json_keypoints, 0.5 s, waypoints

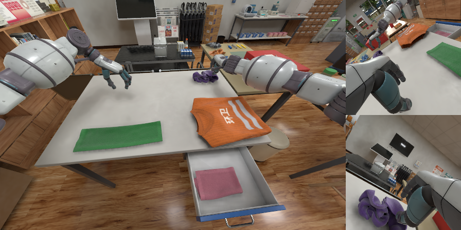R 1017 -390 926, 50 -4 -86, 86 -7 51, 41, tips 21 28 153, 30 90 155, 6 90 155. L 830 245 953, 0 0 -100, 0 100 0, 52, tips 22 -22 153, 30 -94 154, 6 -94 155. Base. Head -6 49. Camera 225 -8 1350, 66 -6 -75, -10 -100 0
{"right": {"points": [956.9, -384.9, 1029.5, 991.0, -387.9, 910.5, 1043.8, -392.0, 941.6], "thumb": [21.5, 28.1, 152.9], "index": [29.7, 90.1, 154.8], "middle": [5.9, 89.7, 154.7]}, "left": {"points": [829.6, 245.5, 1073.4, 829.7, 280.9, 953.2, 829.4, 209.1, 953.5], "thumb": [21.6, -21.8, 153.4], "index": [29.6, -94.0, 154.5], "middle": [6.3, -94.2, 154.5]}, "base": [0.0, 0.0, 0.000], "head": [-0.098, 0.851]}

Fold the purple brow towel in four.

{"right": {"points": [973.2, -402.1, 981.6, 1026.4, -402.6, 869.4, 1075.0, -402.6, 910.6], "thumb": [21.6, 25.8, 153.6], "index": [29.7, 90.5, 154.9], "middle": [5.9, 89.8, 154.1]}, "left": {"points": [829.8, 245.6, 1073.5, 829.9, 281.2, 953.4, 829.6, 209.0, 953.7], "thumb": [21.5, -22.0, 153.4], "index": [29.8, -94.8, 154.7]}, "base": [-0.1, 0.0, 0.000], "head": [-0.099, 0.852]}
